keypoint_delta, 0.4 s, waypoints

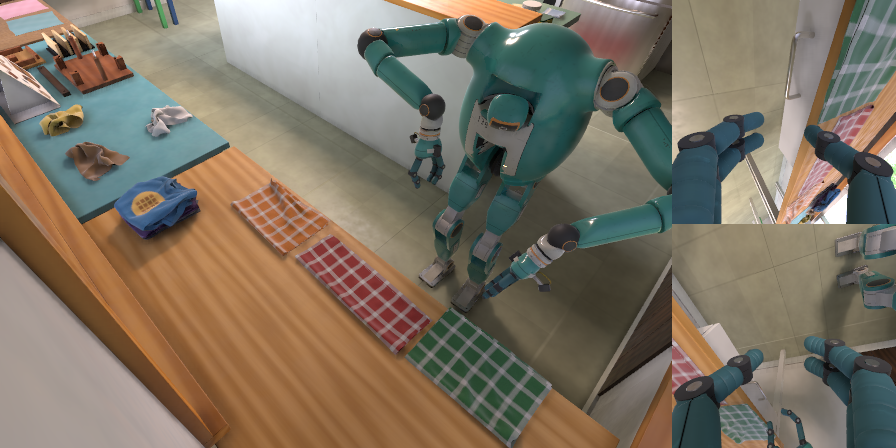R 275 842 936, 4 97 -22, 86 8 51, 40, tips 0 -29 146, 12 28 147, -12 28 147. L 422 948 599, -60 78 -17, -55 -56 -63, 39, tips 0 29 146, 12 -28 147, -12 -28 147. Base. Camera 1761, 0 74 67, 100 0 0

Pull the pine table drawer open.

R500500500496499498504500502t500501500i500500500m500500500 L500630463456399482435444451t500500500i500501500m500500500
